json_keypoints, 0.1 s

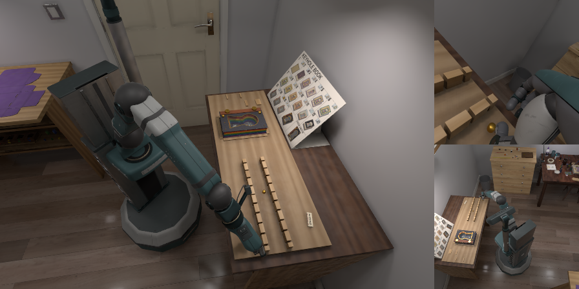R 691 -4 64, 10 25 -96, 92 -39 0, 12, tips 17 28 107, 17 66 108, 6 43 74. Base. Camera 730 -228 811, -41 49 -77, 78 63 -2
{"arm": {"points": [678.3, -33.9, 179.7, 675.9, 2.3, 64.2, 705.2, -9.9, 64.1], "thumb": [17.2, 28.0, 106.6], "index": [17.3, 66.1, 107.8], "middle": [6.4, 43.3, 74.1]}, "base": [0.0, 0.0, 0.000]}

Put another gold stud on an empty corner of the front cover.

{"arm": {"points": [678.6, -34.2, 175.4, 676.9, 2.9, 60.2, 706.3, -9.6, 60.2], "thumb": [17.1, 28.7, 107.2], "index": [17.3, 65.8, 108.0], "middle": [5.7, 43.4, 73.8]}, "base": [0.3, 0.0, 0.000]}
